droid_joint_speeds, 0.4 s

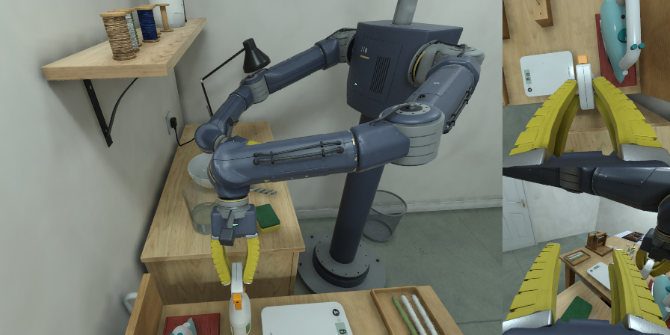R joints 73 5 -87 50 -34 82 -124, 621 194 228, -43 90 0, 90 43 0, 83. L joints 87 30 -98 56 -143 100 -111, 792 412 120, 14 40 -91, 94 -34 0, 21. Camera 884 729 625, -31 -77 -56, -92 39 -2

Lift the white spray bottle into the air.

[0.00, 0.00, 0.00, -0.01, 0.00, 0.01, 0.00, 0.25, 0.29, 0.10, -0.03, 0.29, -0.04, 0.35, -0.11, 0.97]
